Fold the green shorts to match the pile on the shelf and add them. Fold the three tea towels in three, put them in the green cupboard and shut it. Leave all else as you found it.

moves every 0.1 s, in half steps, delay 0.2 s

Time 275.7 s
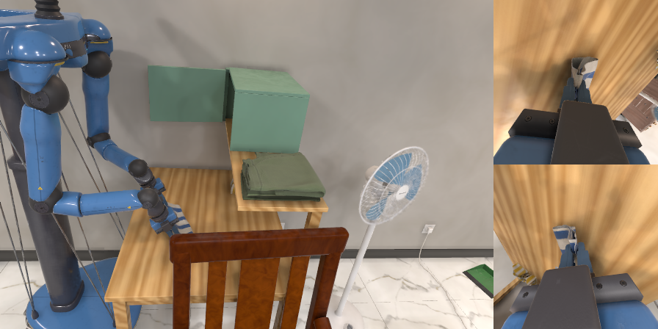C528 R452717489541589519420545461011e350662460 L428717541541589518582455536009e342661581

R507464519501502492500 L526462524501502492500
R509464519501504492500 L526462524501504492500
R509464519503504492500 L526462526501504492500
R509462519503502492500 L528462526501502492500
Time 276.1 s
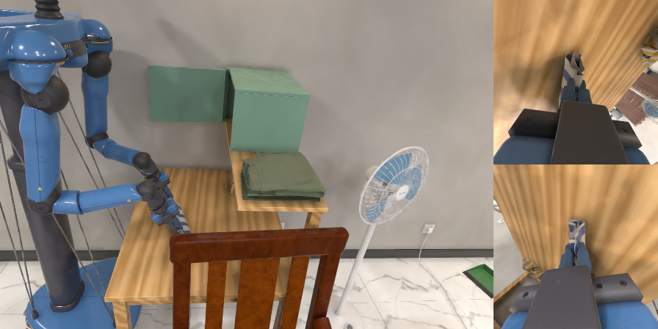C528 R454709493546586520422550463011e350661459 L434710546546587518580451534009e341661581

R512460521501502492500 L528462524503502492500
R514458521501502490500 L530458524503502492500
R518454523503502486500 L534452528501502490500
R522446528505502482500 L540444531503502484500
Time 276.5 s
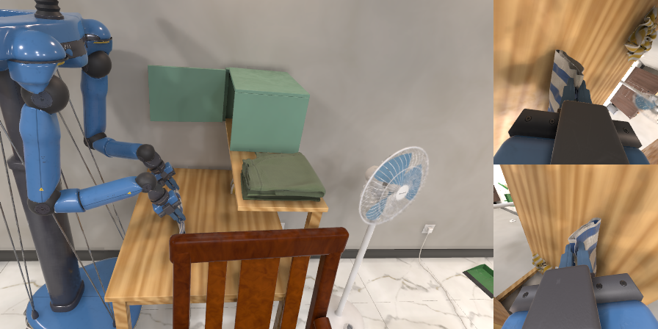C528 R456699498553582520425557466011e351662458 L440700552552584518578445531009e340661579

R526440532506500477500 L545438535504502480500
R530436532506500475500 L547434537502500480500
R530434532504500476500 L547434537502500480500
R531434534504500476500 L549434534504500480500
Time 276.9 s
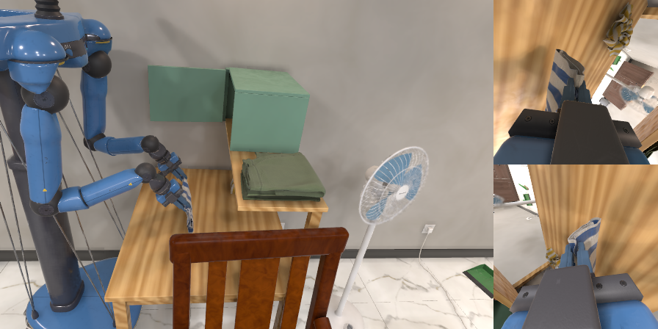C528 R462687504565573522434569469011e354662457 L450687560562576518571435529009e341662576

R531434536504500476500 L549432534504500480500
R529434536506500477500 L545432537502502480500
R527432538506500477500 L541432539502502480500
R525428542504500478500 L535430543502498480500
